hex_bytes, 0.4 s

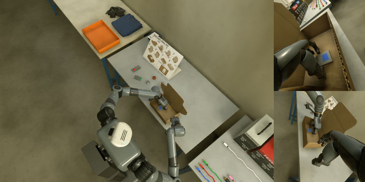R 251 1467 454, 1 100 0, 3 0 100, 62, tips 17 7 124, 27 86 125, 6 86 125, -16 86 121. L 193 1627 688, -1 100 0, -81 -1 59, 29, tips 17 -13 113, 26 -71 109, 6 -45 64, -14 -43 57. Base. Camera 2438, -3 88 47, 100 3 0

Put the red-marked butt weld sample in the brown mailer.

8008008008008008005AD80080080080080080080080080080080080080E8143D4800800800A177FE81B7FE80E79881A8007FA8497FD80F845800800800
